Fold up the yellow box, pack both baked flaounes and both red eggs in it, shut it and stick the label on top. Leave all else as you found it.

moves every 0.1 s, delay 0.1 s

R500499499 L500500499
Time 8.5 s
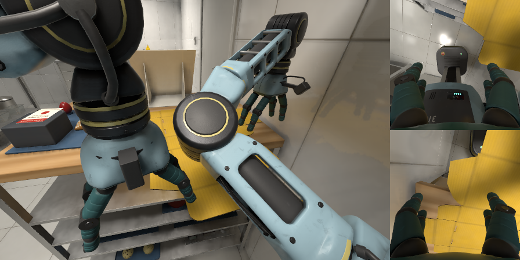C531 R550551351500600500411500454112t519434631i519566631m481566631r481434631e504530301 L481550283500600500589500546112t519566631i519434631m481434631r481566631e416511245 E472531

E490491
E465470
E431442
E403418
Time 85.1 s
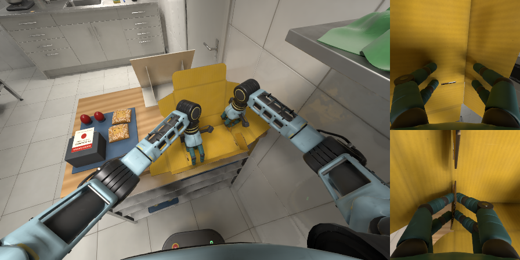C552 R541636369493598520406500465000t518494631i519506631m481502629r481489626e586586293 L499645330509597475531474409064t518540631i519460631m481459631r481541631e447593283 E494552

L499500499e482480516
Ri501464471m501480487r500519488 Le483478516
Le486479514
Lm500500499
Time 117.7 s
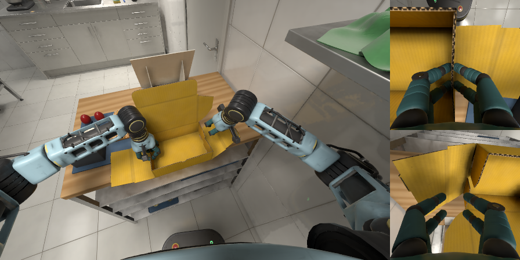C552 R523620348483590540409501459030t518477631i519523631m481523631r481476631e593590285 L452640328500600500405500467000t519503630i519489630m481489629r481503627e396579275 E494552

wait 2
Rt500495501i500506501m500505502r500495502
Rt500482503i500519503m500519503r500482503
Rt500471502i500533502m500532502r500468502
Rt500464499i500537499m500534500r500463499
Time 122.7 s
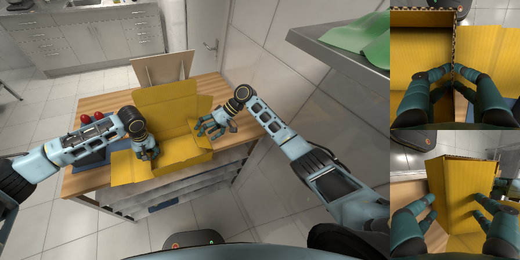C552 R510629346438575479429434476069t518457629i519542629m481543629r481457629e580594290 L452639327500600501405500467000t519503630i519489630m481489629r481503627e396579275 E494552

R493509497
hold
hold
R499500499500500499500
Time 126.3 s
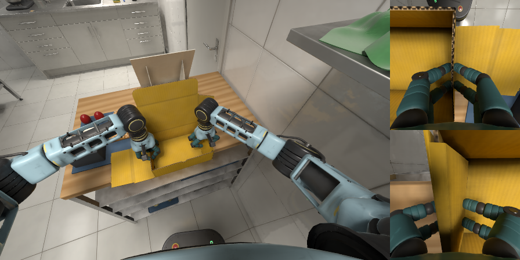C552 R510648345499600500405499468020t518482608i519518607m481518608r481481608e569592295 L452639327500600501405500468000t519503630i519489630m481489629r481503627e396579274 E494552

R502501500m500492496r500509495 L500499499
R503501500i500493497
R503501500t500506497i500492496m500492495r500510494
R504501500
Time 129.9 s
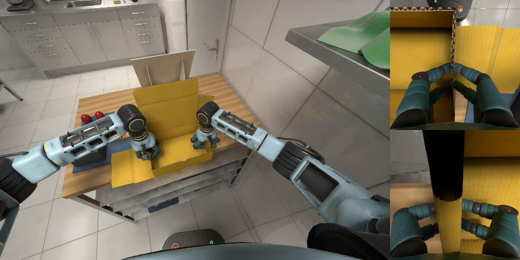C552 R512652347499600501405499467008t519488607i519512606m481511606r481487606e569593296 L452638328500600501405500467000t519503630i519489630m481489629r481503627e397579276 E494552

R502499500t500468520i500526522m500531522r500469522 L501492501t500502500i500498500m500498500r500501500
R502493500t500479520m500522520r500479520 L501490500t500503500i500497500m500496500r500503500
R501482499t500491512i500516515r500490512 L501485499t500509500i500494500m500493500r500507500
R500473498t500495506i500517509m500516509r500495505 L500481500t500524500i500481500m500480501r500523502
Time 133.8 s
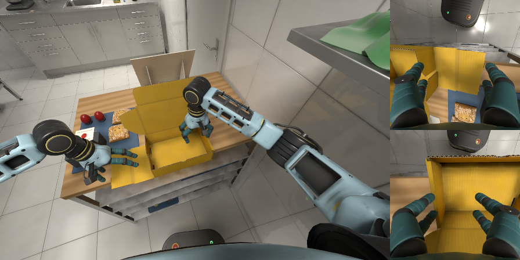C552 R501625342499600500405499468071t518457630i519543629m481543629r481457629e564586300 L431625306526596509409528469104t519559632i519439632m481439632r481561632e373561240 E494552

R491509495 L470528480507500481500t500490499i500510499m500510499r500490499
R490509494 L469529480508499480500t500490499i500511500m500511500r500489500
R491510495 L468530480508499480500t500496499i500503500m500503500r500498500
R493510496 L468531481508499480500t500493500i500513500m500513500r500487500
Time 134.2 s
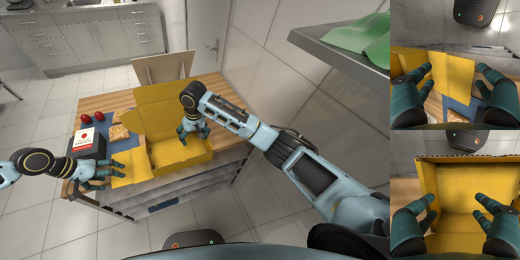C552 R498629341500600500405500467071t518457630i519543629m481543629r481457629e562587300 L421636299550585516420553472077t519546631i519453631m481453631r481547631e372552227 E494552

R493510496 L468531481508499481500t500497499i500504499m500504499r500496499
R492509495 L469531482508499481500i500503498m500504498r500496498
R491509495 L469531481508499480500i500499498r500501498
R492514495 L475532485507499483500
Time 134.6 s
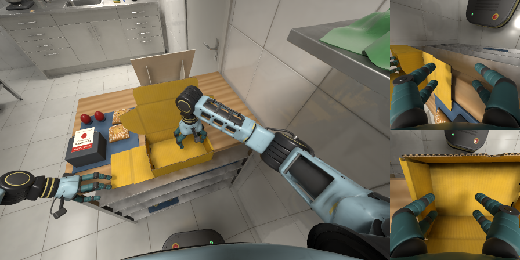C552 R495632339500600500405500468071t518457630i519543629m481543629r481457629e559589299 L410647293569569523435572476070t519543630i519457630m481458630r481542630e372554227 E494552

R494522496 L485533490506499489500
R497529498 L498532496
R499532499 L508527501
R500530499 L516519504500500500500
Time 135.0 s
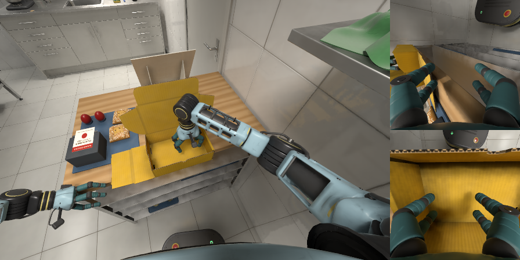C552 R493640339500600500405500468071t518457630i519543629m481543629r481457629e558590298 L407656291575560526443580480070t519543630i519457629m481457630r481543629e373561230 E494552

R500526498 L523509507
R501519498 L522502506
L515499504
R501504499
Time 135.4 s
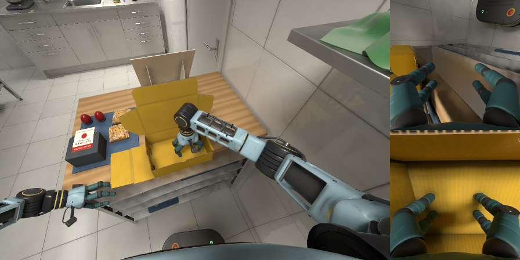C552 R493648339500600500405500468071t518457630i519544629m481543629r481457629e557593296 L413660293575560526443580480070t519543630i519457629m481457630r481543629e374566233 E494552

hold
Rt500501500
hold
R502503499
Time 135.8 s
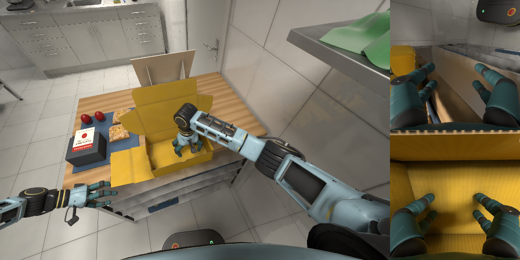C552 R492648339500600500405500468071t518456629i519543629m481543629r481457629e556593296 L414660294575560526443580480070t519543630i519457629m481457630r481543629e374566233 E494552

Ri500499500
Rt500501500 L501499501
Rm500500501
hold
L501499501
Rt500502499
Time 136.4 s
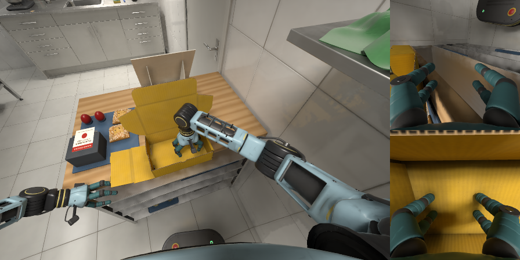C552 R493648339500600500405500468071t518456629i519543629m481543629r481457629e557593296 L414660294575560526443580480070t519543630i519457629m481457630r481543629e374566233 E494552

Rt500502500
hold
L501498499
L502488499500500502500
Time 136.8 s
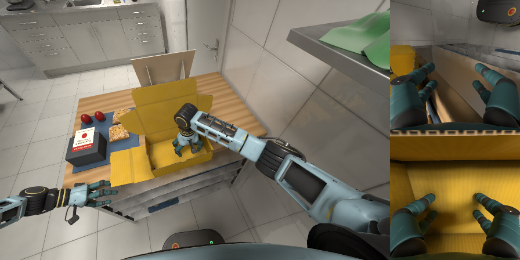C552 R493648339499600500405499468069t518458629i519543629m481543630r481457629e557593296 L414660294575560526443580480070t519543630i519457629m481457630r481543629e374566233 E494552

Rt500500501 L503477500499500503500
L505468501499500505500
L506466502498500505500
L508467506498500506500m500499500
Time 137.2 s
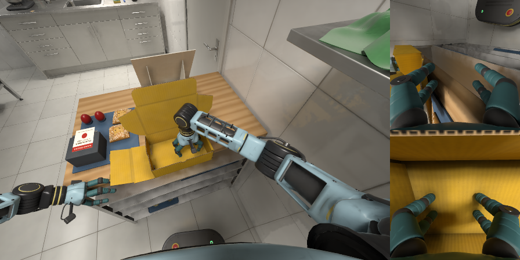C552 R493648339500600500405500468069t518458629i519543629m481543630r481457629e557593296 L415653295573564526440577479070t519543630i519457629m481458630r481543629e373561231 E494552

L509468511498500506500
Rt500499500m500500499 L510470516498500505500
L510472519498500504500m500498500
L510476523499500503500
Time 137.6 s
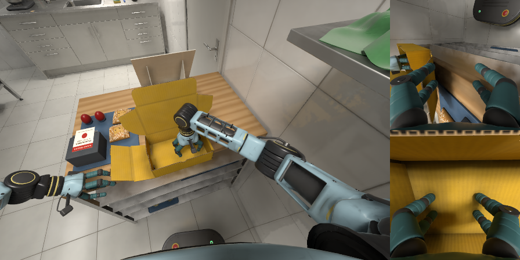C552 R493648339500600500405500467069t518457629i519543629m481543629r481457629e556593296 L418641299568570524435572476070t519543630i519457629m481458630r481545629e372554228 E494552

Rt501499500i500501500 L509478528500500503500m500497499
L511481528500501502500
L511482527
L514483527m500501500
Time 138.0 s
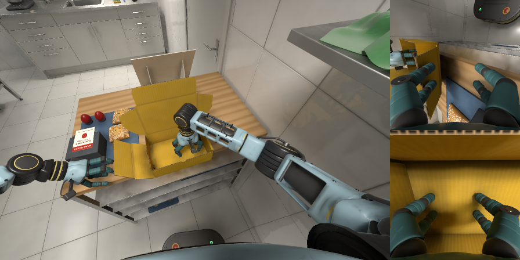C552 R493648339500600500405500467069t519457629i519543629m481543629r481457629e556593296 L421634308566572523433570476069t519543630i519458629m481456629r481544629e372556231 E494552

L516484525
L520484522500500501500
L524485517m500500501
Rt500499500 L528484514500500502500e501503514
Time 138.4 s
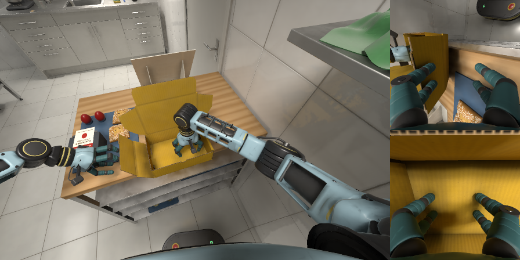C552 R493648339500600500405500467069t519457629i519543629m481543629r481457629e557593296 L425630315566572523432569476069t519543630i519458629m481457629r481544629e373559234 E494552

L530485511499499502500e502504514
L531486511m500499500e502505514
Ri500501501m500500501 L532488510500500501500i500498500
L532492510
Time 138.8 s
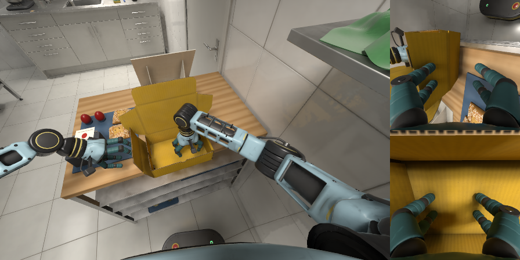C552 R493648339500600500405500467070t519457629i519543629m481543629r481457629e556593296 L436624320564574522431568475069t519543630i519458629m481458630r481544629e373561240 E494552

L533495510501500499500
Rt499499501 L533499511501500498500
L533502511i500498500
L531507510
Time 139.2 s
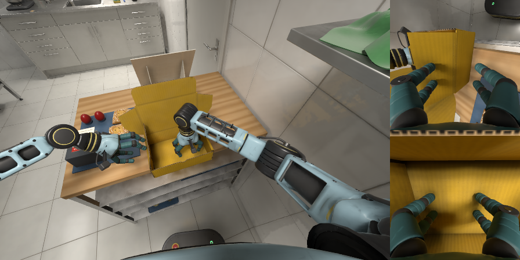C552 R493648339500600500405500468070t518457629i519543630m481543630r481457629e557593296 L447624324565572523432569476069t519543630i519458629m481457629r481544629e375565246 E494552

L530512510499500502500
Ri500502500 L527519509498500506500
L523522507497500509500i500498500
Rm500500499 L515517505498499508500i500499500
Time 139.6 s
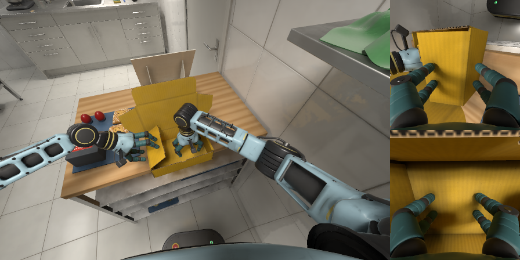C552 R493648339500600500405500468070t518457630i519543630m481543630r481457629e556593296 L455628327563575521429566475071t519543630i519456629m481458629r481544629e378569252 E494552

Rt500499500 Li500501500
hold
L502501500500500501500m500498500
Lt500499499
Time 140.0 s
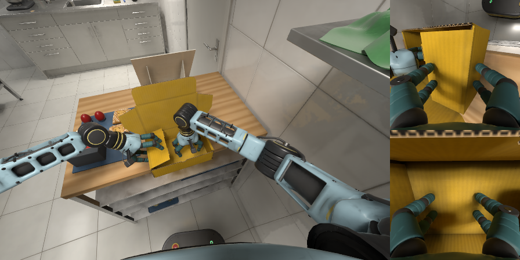C552 R493648339500600500405500468070t518457630i519543630m481543629r481457629e556593296 L458631328558578521426562474071t519544630i519456629m481457629r481544629e381571257 E494552

Ri500502500 Lr500499500
Rm500500501 L504503500498500504500t500499500i500506491m500505491
Ri500502499 L506508500496500511500t500500501
L507513501493500517500i500506491m500506491e514501526
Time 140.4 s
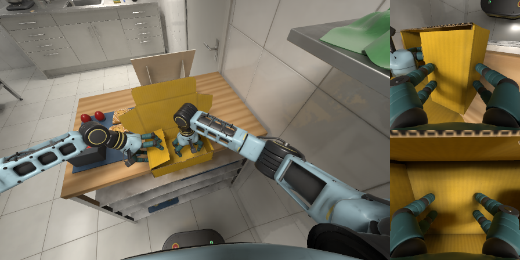C552 R493648339500600500405500468070t518457629i519543629m481543629r481457629e556593296 L458632328555581519423558473068t519544629i519459624m481459624r481543629e382571259 E494552

Rt501500500 L507516501492500521500i500507493m500507493e518501531
Ri500499500 L506517502492500522500i500508494m500508494e520501532
L504517501493500522500i500508494m500509494r500499500
L502516500493500520500i500507494m500502498
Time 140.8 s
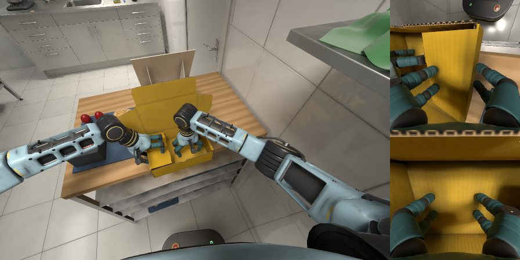C552 R492648339500600500405500467071t519457629i519544629m481543629r481457629e556593296 L459637328536592512413538469062t519545630i519466617m481466617r481544629e386572266 E494552

L500515499494500518500i500506495m500498501
Rt500499500 L498514498495500516500
L498513498496500514500t500494500i500504500m500507498r500491500
L497511498496500512500t500493500r500490500
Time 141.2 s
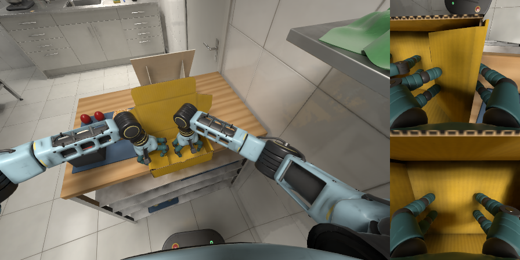C552 R492648339500600500406500467070t519457629i519543629m481543629r481457629e556593296 L458643327515599505407516467053t519542630i519473611m481467617r481542629e394573275 E494552

Rm500500499 L497509498497500509500t500494499i500503500m500509496r500491499
L496507498497500507500
L496506498498500506500t500499498i500502499r500498498
L496506498498500506500m500503498r500499498
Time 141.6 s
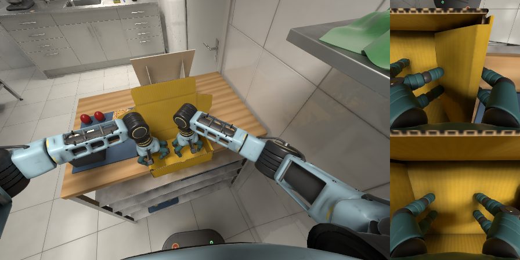C552 R492648339500600500405500467070t519457629i519543629m481543629r481457629e556593296 L457645327506600502406506467045t519536629i519476611m481474614r481533628e396573278 E494552

Rm500500501 L497505498499500505500t500500498m500503498
L498505498499500504500t500499497i500502499m500504497r500499496
Ri500500501 L499505499t500498496r500499496
L499504499t500498496r500499495
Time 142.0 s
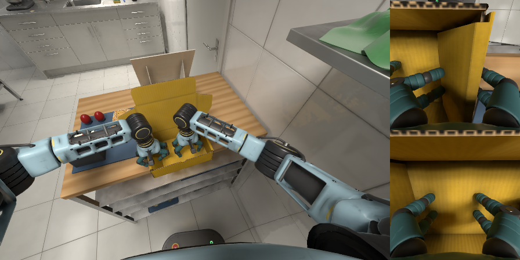C552 R492648339500600500405500467070t519457629i519543629m481543629r481457629e556593296 L456647326501600500406501467042t519536626i519477610m481476611r481532625e398574279 E494552

Lt500498495i500501499m500502498r500499495
L499501499t500497494i500501498m500502498r500497494
L498501498i500501498m500502498r500497495
Rt499498501 L497500498t500498496i500502499r500497496
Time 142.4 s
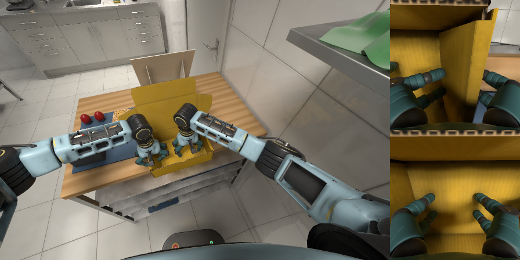C552 R492648339499600500405500467070t519457629i519543630m481543630r481457629e556593296 L455648326500600500406500467037t519532619i519478608m481477609r481529618e398574279 E494552

Rr500499501 L497500498t500498497i500502499m500502498r500498497
Lt500497497m500503498r500498497
Li500503499r500498497
Rt500498500 L499499499t500497498i500504498m500503498r500497497
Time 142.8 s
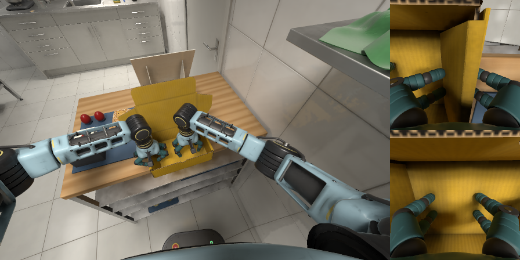C552 R492648339500600500405500468070t518457630i519543630m481543630r481457630e556593296 L454648326500600500406500467034t519529615i519478608m481478609r481526615e398574278 E494552

Ri500500499 Lt500497498i500505498m500504498r500496497
Rr500500499 Lt500496498i500505498m500505498r500496497
Rm500500499 Lt500496497i500506497m500506497r500495496
Lt500496497i500506497m500506497r500496497
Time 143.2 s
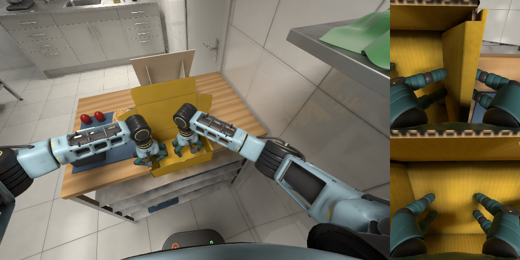C552 R492648339500600500405500468070t518457629i519543629m481543629r481457629e556593296 L454648326500600500406500467027t519525613i519481608m481481608r481522611e397574278 E494552

Lt500496496i500508497m500508497r500495496
Lt500496496i500509497m500509497r500495496
Lt500494495i500513496m500513496r500493494
Li500513495r500492494
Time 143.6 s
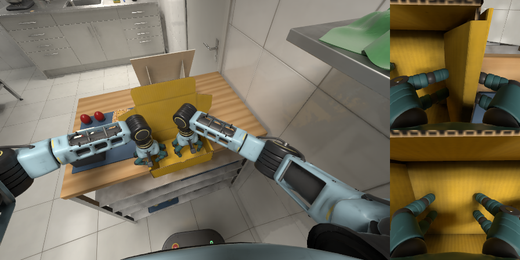C552 R492648338500600500405500468070t518457629i519543629m481543629r481457629e556593296 L454648326500600500406500467020t519521609i519485607m481485607r481520609e397574278 E494552

Lt500495496m500511495r500491493
Rt501498500 L498500500t500494496i500511494m500511494r500489493
Li500511493r500488492
L498500499t500493496
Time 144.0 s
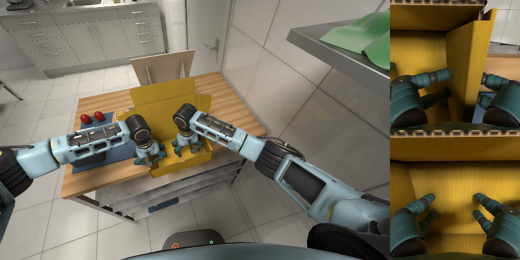C552 R492648339500600500405500467070t519457629i519543629m481543629r481457629e556593296 L454648326500600500406501467018t519522609i519487608m481487608r481521609e397574278 E494552

Ri500500501m500500501 Lt500492495i500512492m500511493r500487491
L498500499m500512492
hold
hold
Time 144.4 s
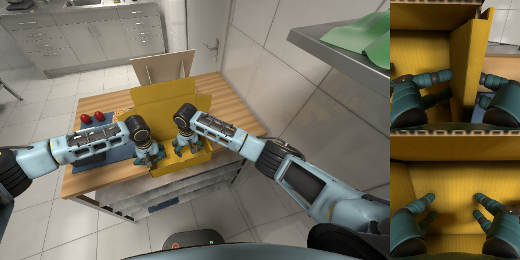C552 R492648339500600500405500467070t519457629i519543629m481543629r481457629e556593296 L454649326500600500406500467012t519519607i519491606m481490606r481519608e397574278 E494552

Lt500494496i500509494r500489492
Lm500507495r500489493
Rt500498500 Lt500495496m500507495
Lt500495496i500506495r500490493
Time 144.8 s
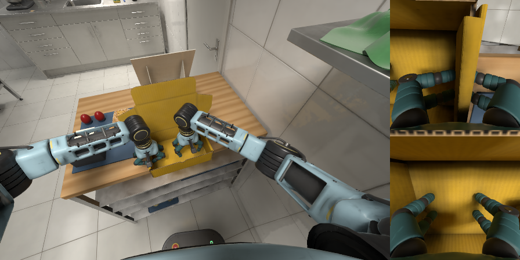C552 R492648339499600500405499467070t519456629i519542629m481542629r481457629e557593296 L453649326500600500406500466005t519517607i519495604m481495604r481515606e397574278 E494552

Rt499499501m500502500 Lt500491495i500510494m500510494r500486491
hold
L501498499i500511493m500511493r500486490
Ri500502500 Lr500485490
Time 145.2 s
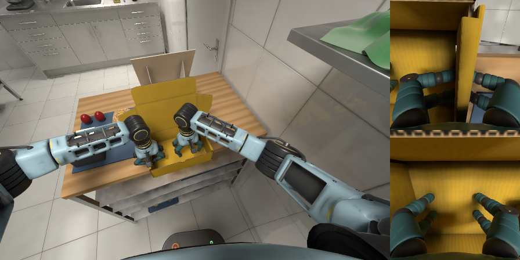C552 R492648339500600500405500468070t518456630i519542629m481543629r481457629e556593296 L453649326500600500406500466003t519515607i519496605m481495605r481515607e397574278 E494552

L499499499r500485489
L498499499t500491494i500511491
Rt499500500 L498499499
Rt500500499 L497499499
